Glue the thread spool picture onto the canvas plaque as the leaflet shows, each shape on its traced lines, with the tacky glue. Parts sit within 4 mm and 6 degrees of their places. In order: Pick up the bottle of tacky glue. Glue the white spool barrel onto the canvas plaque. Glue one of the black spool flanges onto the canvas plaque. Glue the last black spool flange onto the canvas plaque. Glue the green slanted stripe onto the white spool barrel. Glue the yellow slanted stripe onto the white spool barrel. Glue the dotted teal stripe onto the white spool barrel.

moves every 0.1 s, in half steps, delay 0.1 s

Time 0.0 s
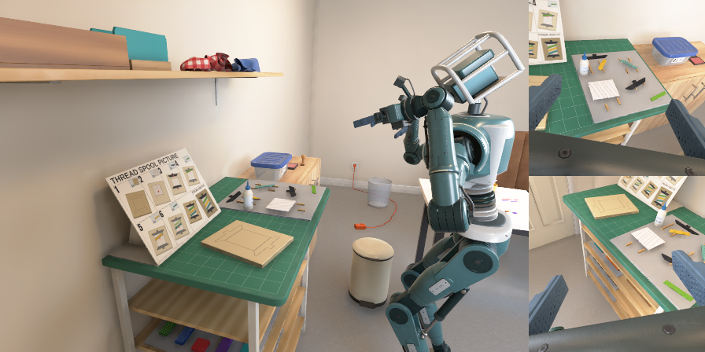C518 R631559589422539451439471574110e697601648 L583537501436536568573501569110e617584428

hold
R500494500 L500494500
R500482500e500482500 L500482500e500482500
R500470500e502468499 L500470500e502470501
R500468500e504466499 L500468500e504468501
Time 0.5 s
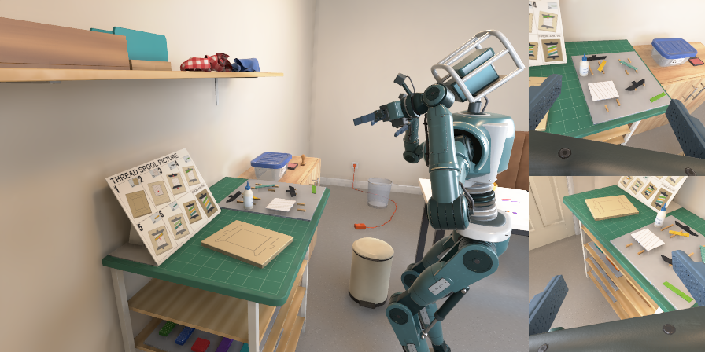C518 R631556589422539451439471574110e697599648 L582534501436536568573501569110e616582428

R500480500e502478499 L500480500e502480501
R500492500 L500492500
hold
hold
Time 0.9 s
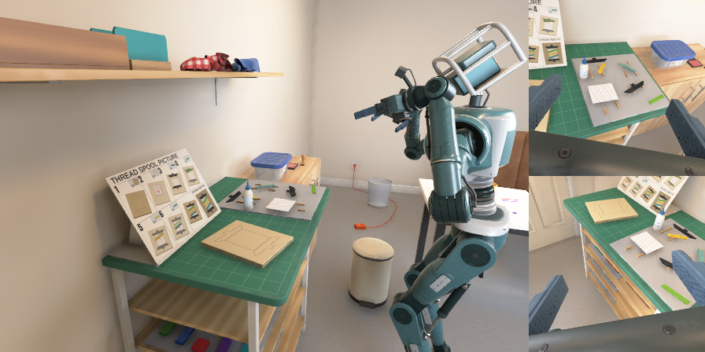C518 R631552589422540451439471574110e697594648 L583530501436536568573501569110e617578428

hold
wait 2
L499498504502502501500
L500496508504508501500
L498494514506512502500
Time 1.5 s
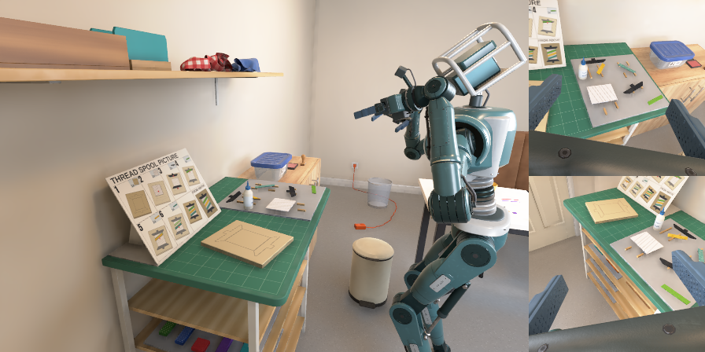C518 R631552589422540451439471574110e697594648 L583530502436535569574501568110e617578428

L497490518507516504500
L496484524511520505500
L497478528515526506500e491516510
L494474530518528509500e488520515
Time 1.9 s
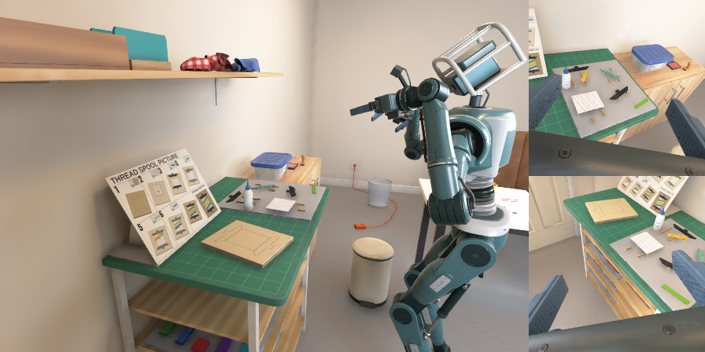C518 R631552589422539451439471574110e697594648 L582527506445529579582499557110e617579429

L492468529524528510500e490524516
L489462528530530512500e492524516
L483458525534528513500e491526518
L476452521540526514500e488526524
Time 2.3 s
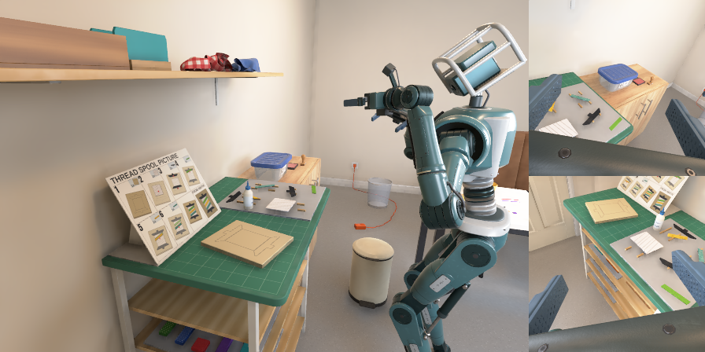C518 R631552589422540451439471574110e697594648 L580520512462509592592497538110e614584432

L469448517544522514500
L456448509548516513500
L444450502553510510500
L428454498554504506500e481530534
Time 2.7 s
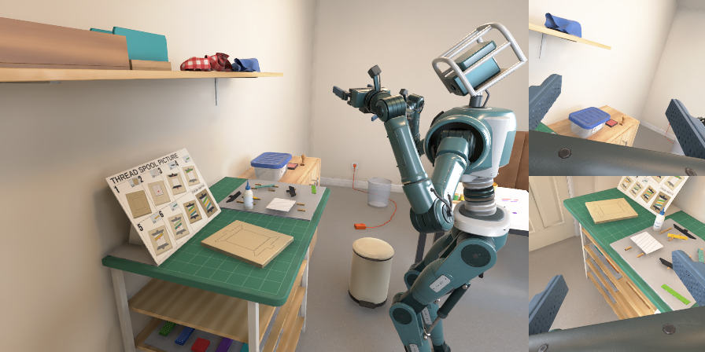C518 R631552589422539451439471574110e697594648 L572509515477475594597497523110e611589437

L413464494555496502500e480526536
L398480494552486497500e479526540
L385498497548480492500e478526544
L375516503543474484500e476522545
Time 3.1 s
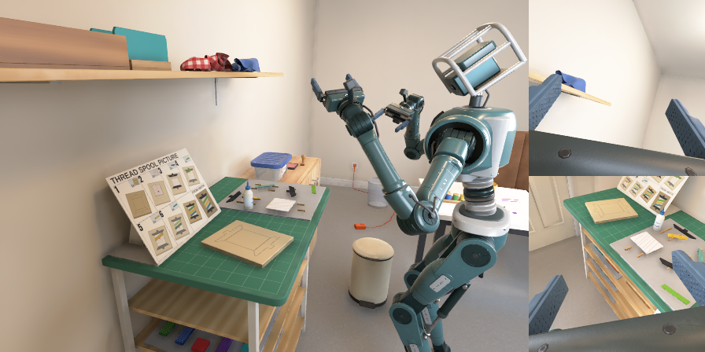C518 R631552589422540451439471574110e697594648 L552503514473441576596488525110e607594445

L368538513535468478500e476518545
L365560525526464472500e476514545
L368580538517462467500e475510547
L377598551506462462500e475508547
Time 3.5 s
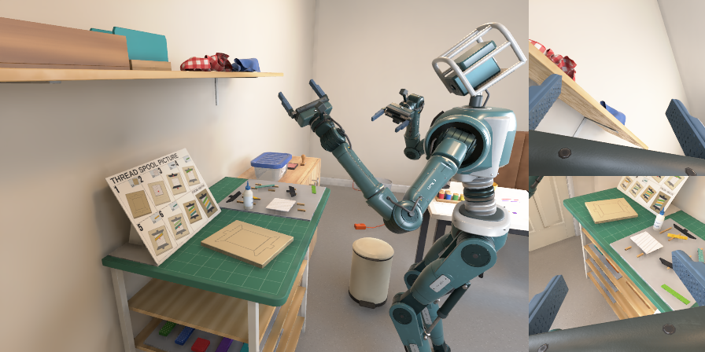C518 R631552589422540451439471574110e697594648 L524512517447433552584465541110e601598455

L391612560496464462500e476504545
L405626570484464459500e476500543
L425630573476466459500e476496543
L441632576469472459500e479494542
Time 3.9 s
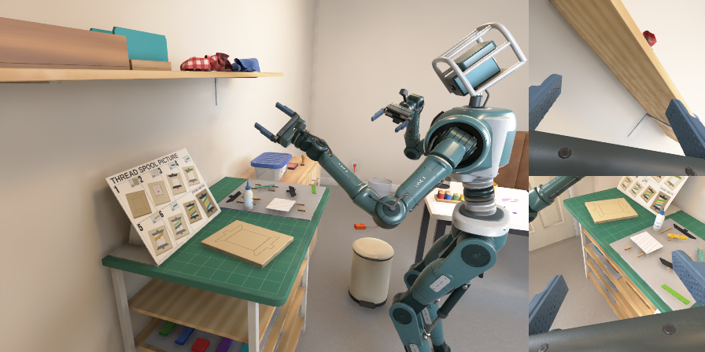C518 R631552589422540451439471574110e697594648 L501537530419454536557448563110e596600466

L459630572465476462500e479492540
L472626567460478465500e480490538
L484618560457482468500
L495608552456486470500
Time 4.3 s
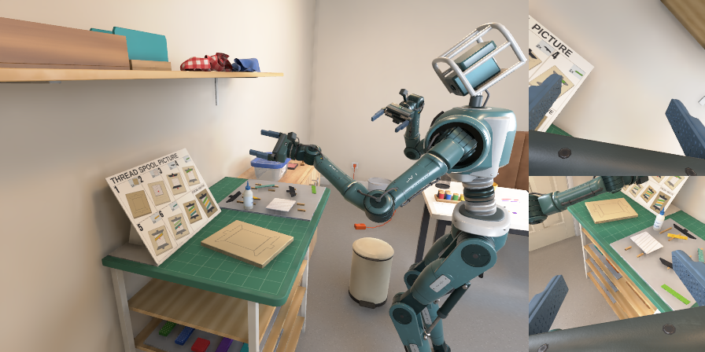C518 R631552589422540451439471574110e697594648 L493564545405487527530456585110e591599475

L502596542457488474500
L507584535460490477500
L509572527464492480500e487486526
L510558519467494483500e489484520
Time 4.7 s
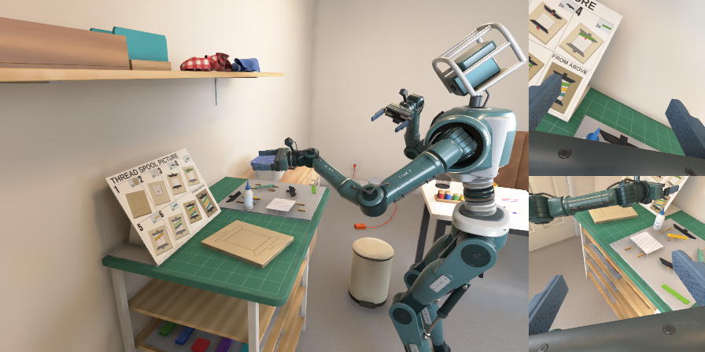C518 R631552589422540451439471574110e697594648 L493584553403512519516480597110e588597483

L509546513472494487500e492488516
L510536509478496490500
L507524506484498492500
L503514503
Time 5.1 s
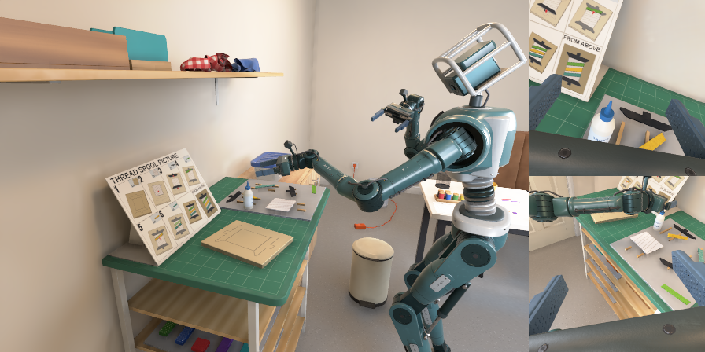C518 R631552589422540451439471574110e697594648 L495593556404524511511498599110e587594486

L502506501496500499500
hold
L500500500500500500500
hold
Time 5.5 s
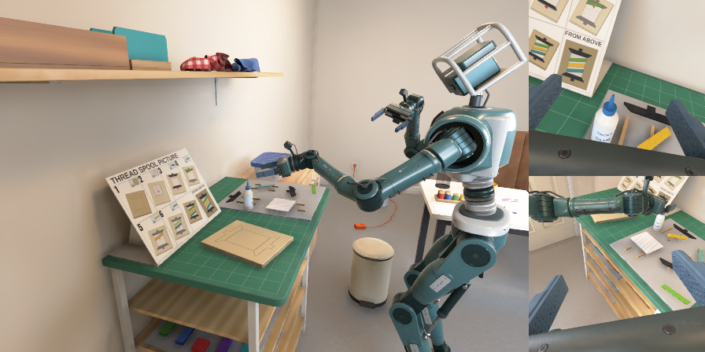C518 R631552589422540451439471574110e697594648 L496595556404526510511500599110e586594487

hold
L500510500
L500526500
L500548500
L499566502
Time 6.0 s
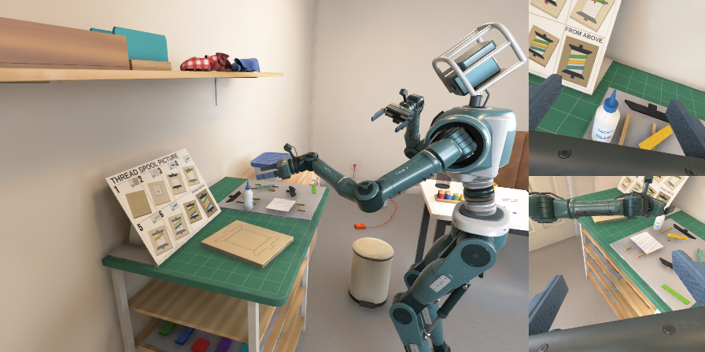C518 R631552589422540451439471574110e697594648 L495598556404526510511500599110e587595487

L499574502
L502574501
L502560501
L502544501501500498500
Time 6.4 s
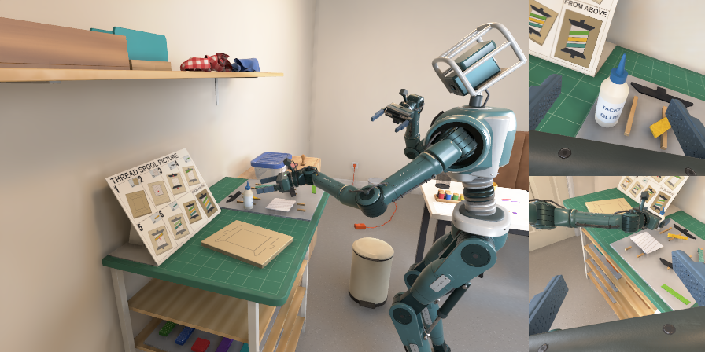C518 R631552589422540451439471574110e697594648 L496614556404526510511500599110e590600488

L500522500
L500510500
hold
hold
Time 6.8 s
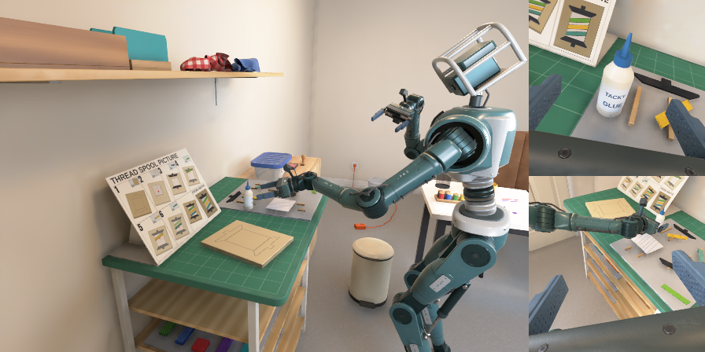C518 R631552589422540451439471574110e697594648 L495618556404526510511500599110e591601489

L489504501500500500487
L474510504500500500474
L457518507
L446524511499500502475
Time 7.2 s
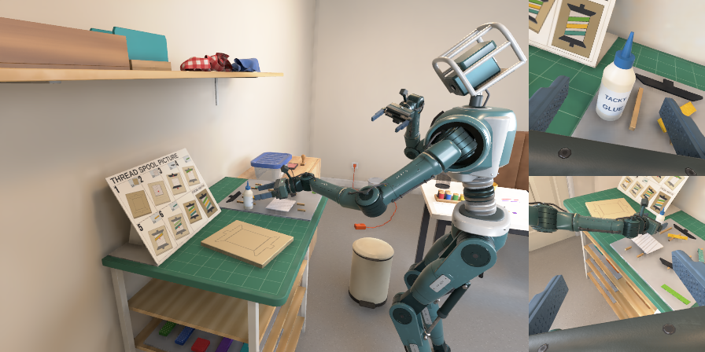C518 R631552589422540451439471574110e697594648 L492620556404526510511500599091e591601491

L440526509
L440524509500500500480
L452516508500500500500
L467510506
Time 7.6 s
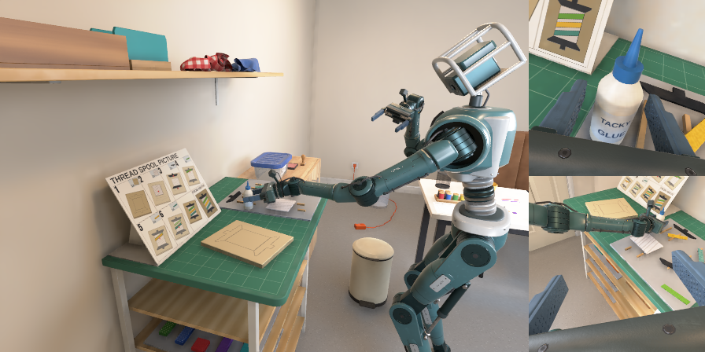C518 R631552589422540451439471574110e697594648 L479625558404526510510500599058e589597503

L483504502
L494502500
hold
L500500500500500500460
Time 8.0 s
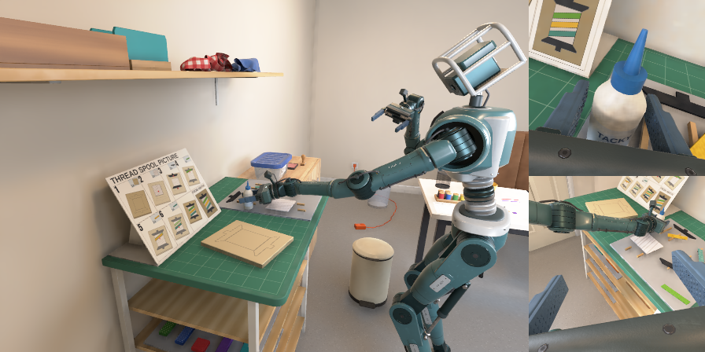C518 R631552589422540451439471574110e697594648 L476626558404526510510500599058e588593510

L500498500500500500460
L498500499500500500460
L498500499500500500460
L500500500500500500490
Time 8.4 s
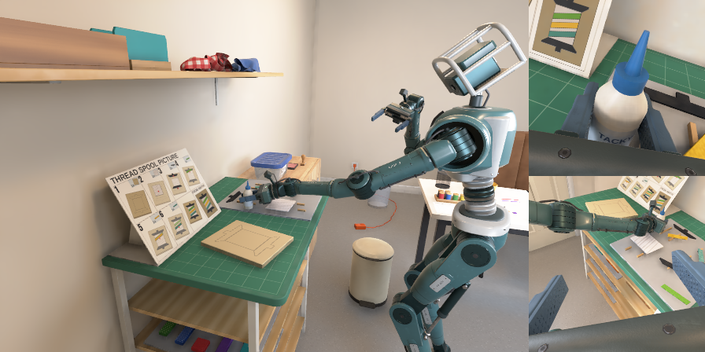C518 R631552589422539451439471574110e697594648 L476626558404526510510500599039e588593510

L500500500500500500490
L500500500500500500490
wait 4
L500496500
L500490500
L500484500
L500478500
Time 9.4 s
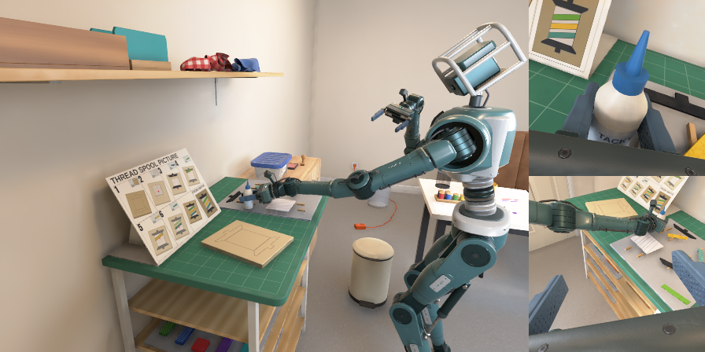C518 R631552589422540451439471574110e697594648 L476625559404526510510500599038e588593510

L500474500
L500468500
L500456500
L501442498
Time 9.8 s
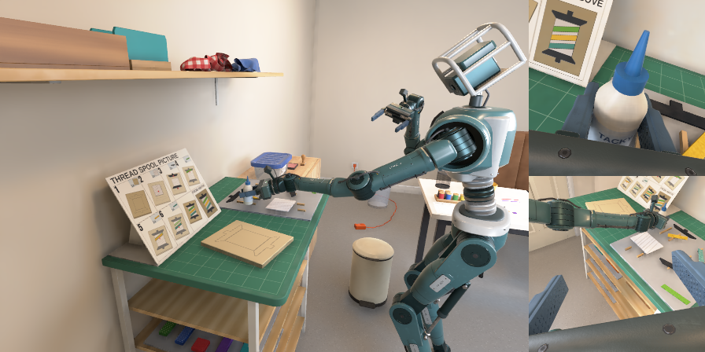C518 R631552589422540451439471574110e697594648 L476620559404526510510500599038e587593507

L500436500
L500436500
L500448500
L500464500
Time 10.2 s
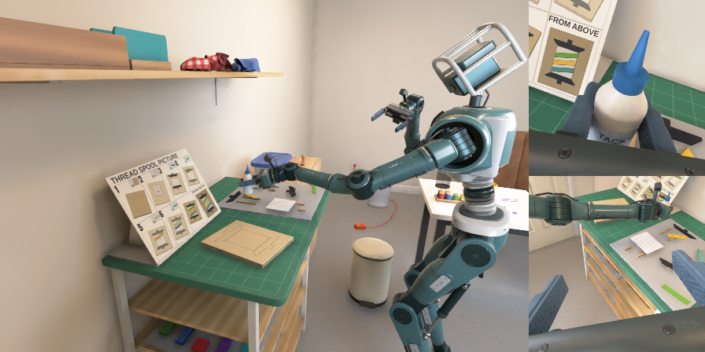C518 R631552589422539451439471574110e697594648 L476607559404526510510500599038e585590503

L500482500
hold
hold
hold
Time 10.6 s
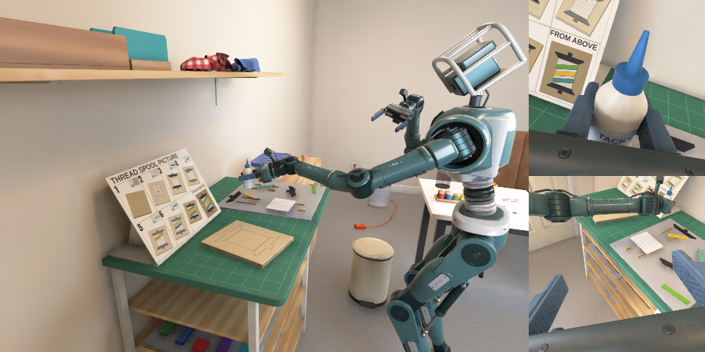C518 R631552589422540451439471574110e697594648 L476602558404526510510500599038e584589502

B501501502
B504504507
B509509515
B514515524
B518520532
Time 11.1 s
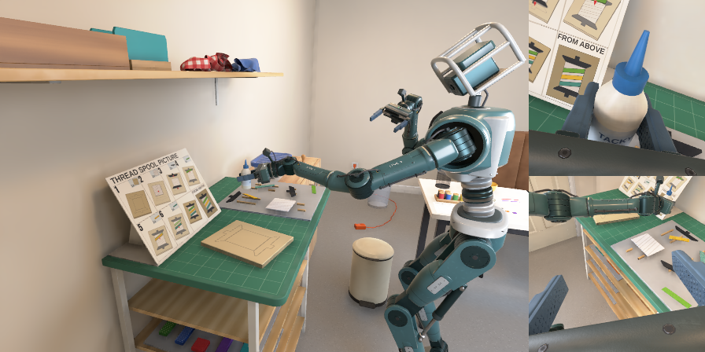C518 R628552588423539449437471572110e692594648 L474602554404526508508500600038e582589499

B522524539
B526528545
B529531551
L498502499 B531534556
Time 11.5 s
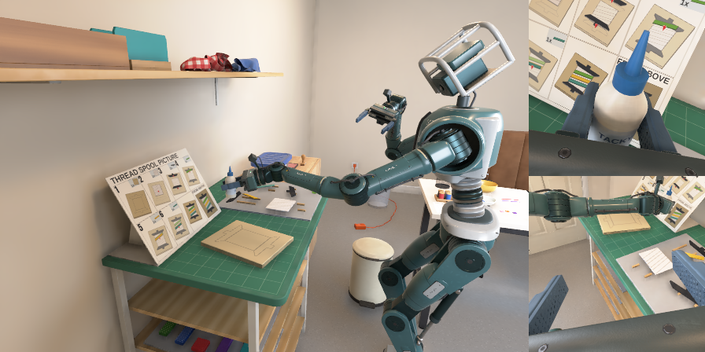C518 R609552577429539441430471565110e667594644 L460602526403526497497500600038e573589483

B533537559
B534539562
B535540564
B535540565
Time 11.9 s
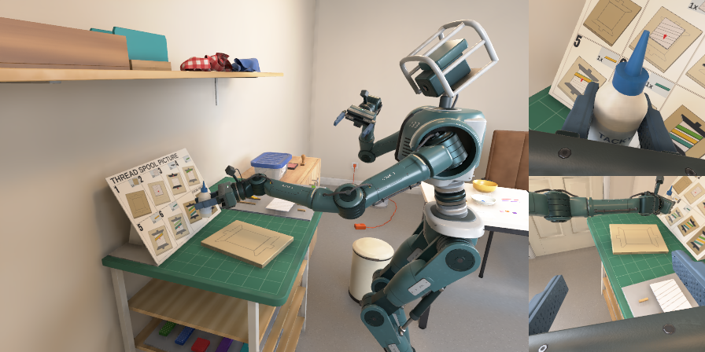C518 R582552556441539430420471552110e628594632 L444602480405526481480500598038e563589458

B535540564
B534538562
B533537559
B531534556
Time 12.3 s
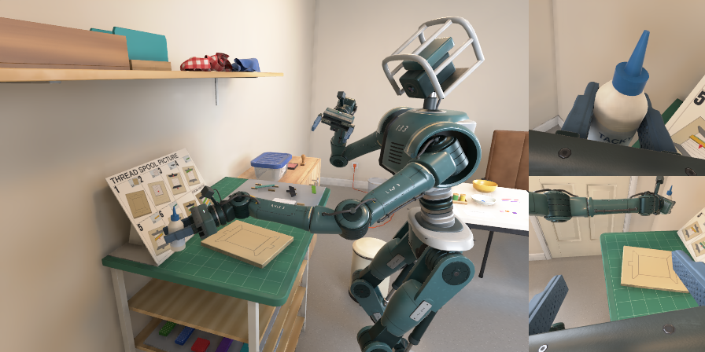C518 R558552528455540420411471536110e588594611 L436602427411526463462500592038e558589428

B529531551
B525528545
B522524539
B518519532
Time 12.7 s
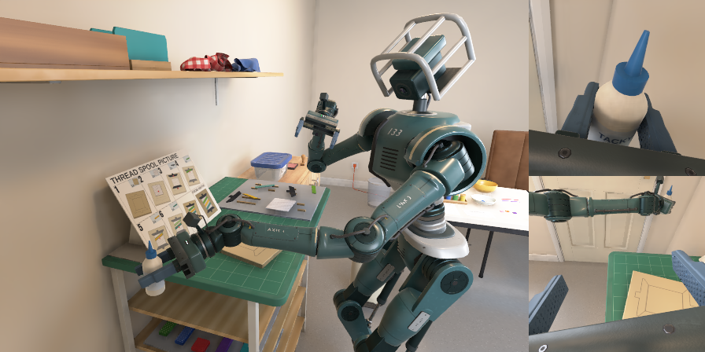C518 R542552502468540414407471521110e559594589 L437603384417526450448500586038e558589404

B514514524
B509510516
B505505508
hold
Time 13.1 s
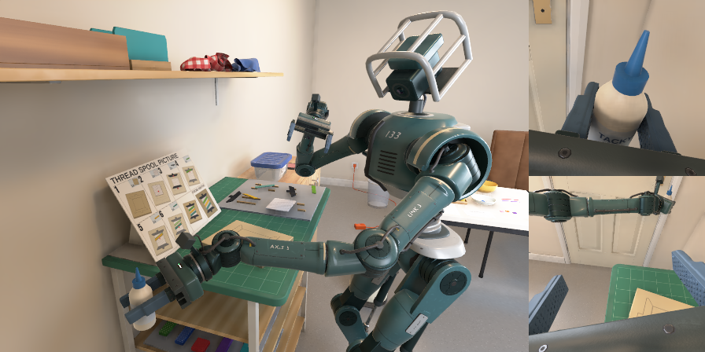C518 R536552489475540412405471514110e546594577 L441603363421526444442500581038e559589392

hold
hold
hold
hold
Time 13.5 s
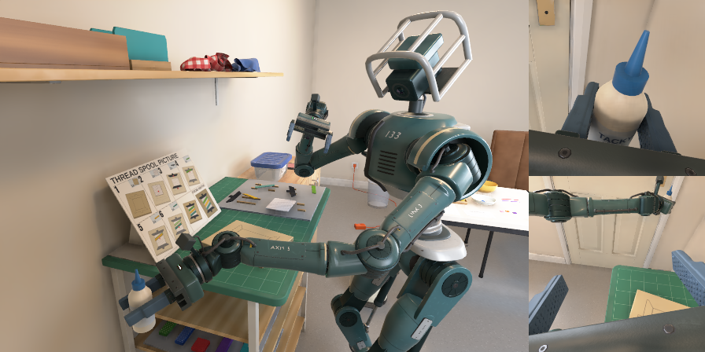C518 R536552488475539412405471514110e546594576 L441602362422526443441500581038e559589392

hold
L506500516500502500500
L516500535501504498500
L524502558501506498500
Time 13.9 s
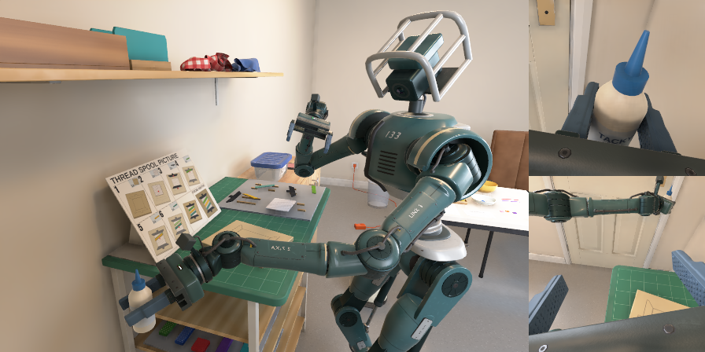C518 R536552488475540412405471514110e546594576 L441602363421526444442500581038e559589391

L531502578503510497500
L537502594503514497500
L542500602503516497500
L543502606503516495500
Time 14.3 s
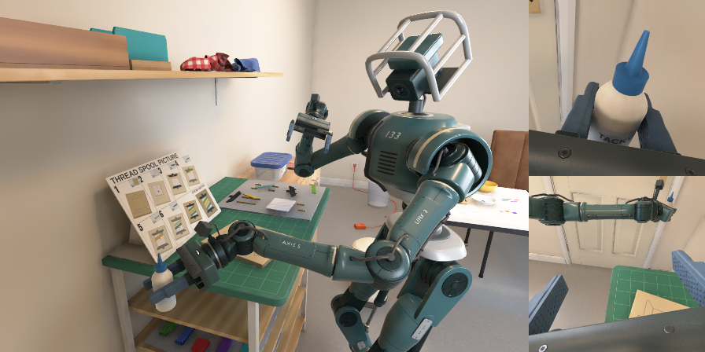C518 R536552488475540412405471514110e546594576 L447602379418528450448500585038e565594389

L542502608503518495500
L542502610502520494500
L542502608502520494500
L542502608503520495500
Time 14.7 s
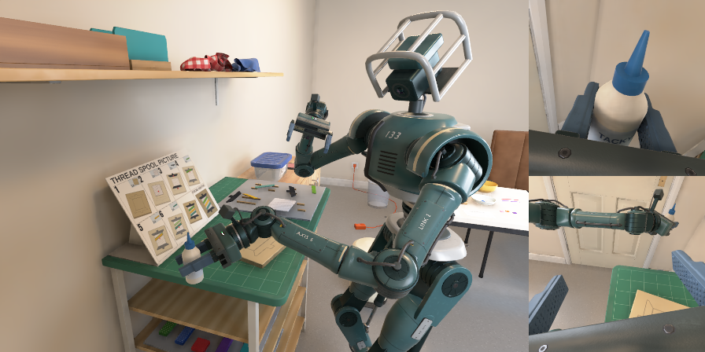C518 R536552488475540412405471514110e546594576 L456603402413532462460500591038e569599388

L542504610504522493500
L542502610502522492500
L542502610502524492500
L542502608502524494500
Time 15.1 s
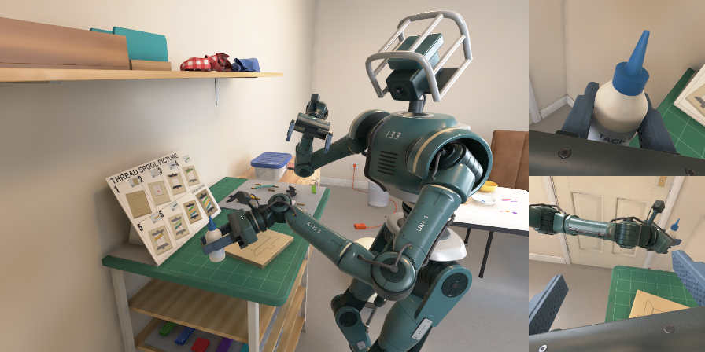C518 R536552488475540412405471514110e546594576 L465604425410537476474500597038e569602391

L544502609502522494500e492516531
L544502609500522492500e490516537
L544502609500524492500
L542504608500522494500
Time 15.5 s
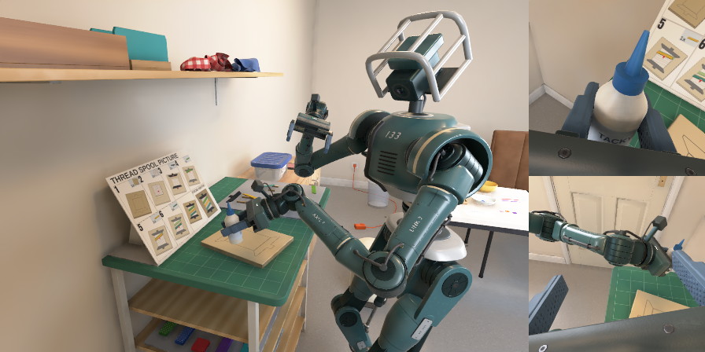C518 R536552488475540412405471514110e546594576 L474604448410542492491500600038e568605397

L544504609500522494500
L544504609500522494500
L544504607500522492500
L544504607500520494500
